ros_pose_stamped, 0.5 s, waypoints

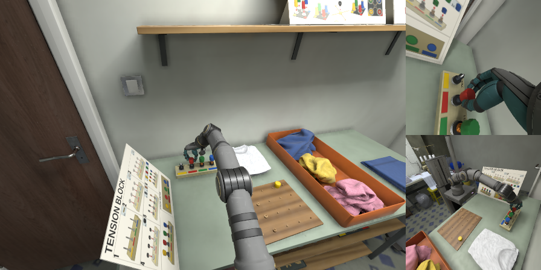R 672 17 894, 0 0 -100, 68 73 0, 24, tips 13 20 105, 21 56 105, 5 57 105. Base. Camera 26 135 1481, 80 -22 -56, -27 -96 0
pose: {position: {x: 0.6724, y: 0.0170, z: 0.8938}, orientation: {x: 0.366, y: 0.931, z: -0.001, w: 0.001}}
gripper: {position: 0.0238}
thumb: {thumb_x: 0.0127, thumb_y: 0.0202, thumb_z: 0.1048}
index: {index_x: 0.0205, index_y: 0.0562, index_z: 0.1053}
middle: {middle_x: 0.0051, middle_y: 0.0568, middle_z: 0.1052}
base: {forward: 0.0000, left: 0.0000, turn_left: 0.000}

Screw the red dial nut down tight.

pose: {position: {x: 0.6719, y: 0.0170, z: 0.8933}, orientation: {x: 0.622, y: 0.783, z: -0.002, w: -0.001}}
gripper: {position: 0.0058}
thumb: {thumb_x: 0.0141, thumb_y: 0.0396, thumb_z: 0.0994}
index: {index_x: 0.0192, index_y: 0.0481, index_z: 0.1032}
middle: {middle_x: 0.0051, middle_y: 0.0498, middle_z: 0.1022}
